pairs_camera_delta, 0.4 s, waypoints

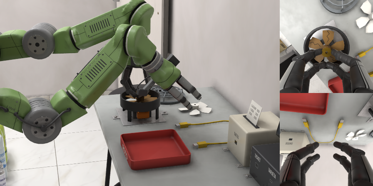R 137 13 1319, 64 59 49, -36 -34 87, 36, tips 18 -26 147, 18 26 146, -18 26 146, -18 -26 147. L -5 0 1455, 0 93 36, 95 12 -30, 18, tips 18 17 146, 18 -17 146, -18 -6 142, -18 6 142. Base. Camera 609, 0 -93 -36

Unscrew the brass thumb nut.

R: position x=+0 y=+0 z=+0 grip=+1 thumb thumb_x=+0 thumb_y=+0 thumb_z=+0 index index_x=+0 index_y=+1 index_z=+1 middle middle_x=+0 middle_y=+0 middle_z=+0 ring ring_x=+0 ring_y=+0 ring_z=+0 | L: position x=+16 y=-2 z=+2 rotation rx=+0.0 ry=-51.5 rz=-19.5 grip=-15 thumb thumb_x=+0 thumb_y=-16 thumb_z=-6 index index_x=+0 index_y=+22 index_z=-9 middle middle_x=+0 middle_y=+8 middle_z=-5 ring ring_x=+0 ring_y=-8 ring_z=-5 | base forward=+0 left=+0 turn_left=+0.0
